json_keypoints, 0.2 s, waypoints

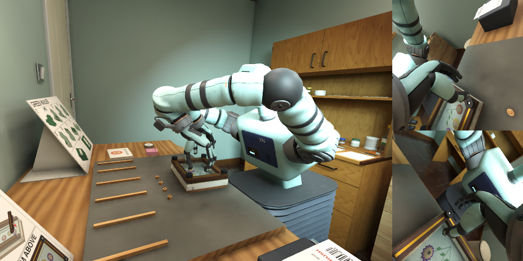R 407 -41 917, 0 0 -100, -97 -24 0, 59, tips 12 3 104, 20 75 105, 6 75 105. L 512 133 928, 0 0 -100, 85 -53 -1, 33, tips 13 -17 104, 20 -62 105, 5 -62 105. Base. Camera 749 594 1131, -43 -88 -19, -90 43 5
{"right": {"points": [407.5, -40.8, 1037.2, 445.8, -31.5, 917.1, 368.8, -50.6, 917.3], "thumb": [12.3, 3.4, 104.3], "index": [20.2, 75.3, 105.3], "middle": [5.8, 75.4, 105.4]}, "left": {"points": [512.6, 132.5, 1047.6, 534.4, 119.3, 927.5, 489.7, 146.9, 927.8], "thumb": [12.8, -16.7, 103.9], "index": [19.7, -61.6, 105.1], "middle": [5.5, -62.1, 104.7]}, "base": [0.0, 0.0, 0.000]}

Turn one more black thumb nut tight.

{"right": {"points": [409.3, -38.3, 1038.0, 443.8, -17.5, 918.1, 375.2, -57.9, 917.8], "thumb": [12.4, 3.1, 104.3], "index": [20.2, 75.5, 105.2], "middle": [5.7, 75.6, 105.4]}, "left": {"points": [515.1, 128.5, 1045.4, 540.7, 121.9, 925.5, 489.6, 134.8, 925.4], "thumb": [12.9, -16.5, 103.9], "index": [19.6, -61.6, 105.1], "middle": [5.5, -62.4, 104.6]}}
